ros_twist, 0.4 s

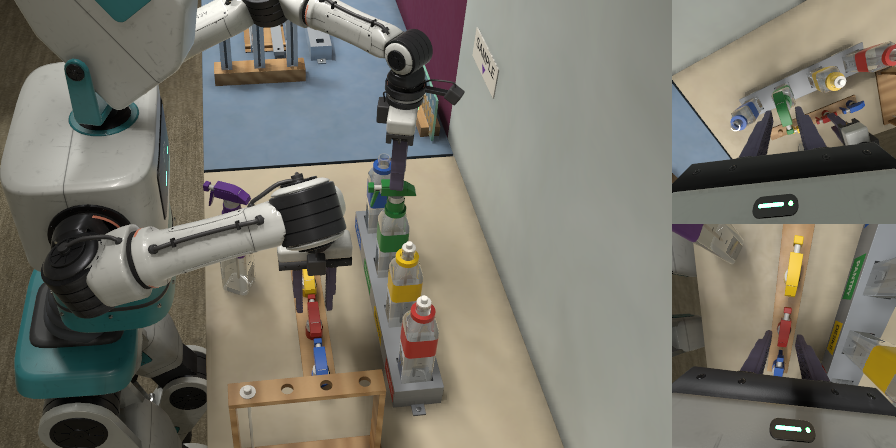R 381 -21 100, 0 0 -100, 100 -1 0, 44. L 550 102 296, 0 0 -100, -28 -96 0, 42. Base. Camera 268 -1012 1241, 11 72 -68, 99 -13 2

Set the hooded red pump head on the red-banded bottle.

right_twist: {linear: {x: 0.000, y: 0.000, z: 0.000}, angular: {x: 0.00, y: 0.00, z: 0.00}}
right_gripper: {position: 0.044}
left_twist: {linear: {x: 0.000, y: 0.000, z: -0.067}, angular: {x: 0.00, y: 0.00, z: 0.41}}
left_gripper: {position: 0.011}
cmd_vel: {linear: {x: 0.000, y: 0.000}, angular: {z: 0.000}}
